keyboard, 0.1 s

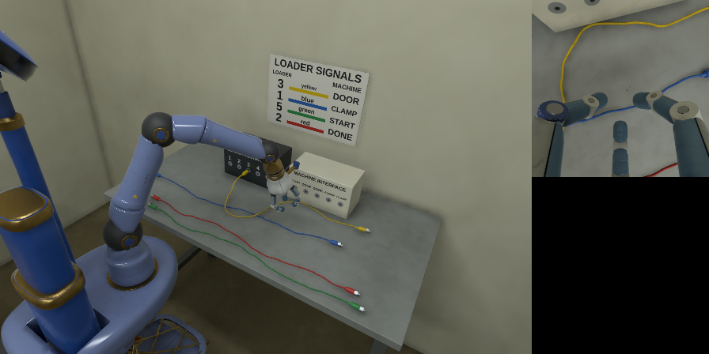R 100 777 1003, 30 93 19, 25 12 -96, 35, tips 0 -26 147, 22 13 146, -22 13 146. Base. Camera 874, 2 55 83, 100 -3 0

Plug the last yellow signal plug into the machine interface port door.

> x1 B 1 -26 0.0
